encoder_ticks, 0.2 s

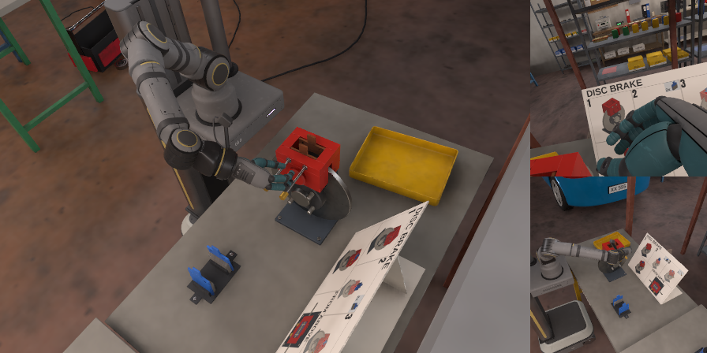R joints -92 -39 -119 85 29 56 -14, 503 -192 319, 18 82 -54, 96 -27 -10, 15, tips 13 26 105, 18 53 105, 4 54 106. Torso joints 539. Base. Camera 894 -592 993, -48 42 -77, 76 64 -12
1006,1599,691,3020,2376,2688,1885,15,13,26,105,18,53,105,4,54,106,539,0,0,2048

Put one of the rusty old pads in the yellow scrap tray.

1090,1766,736,3167,2433,2564,1949,15,13,25,105,18,53,105,4,53,106,539,0,0,2048
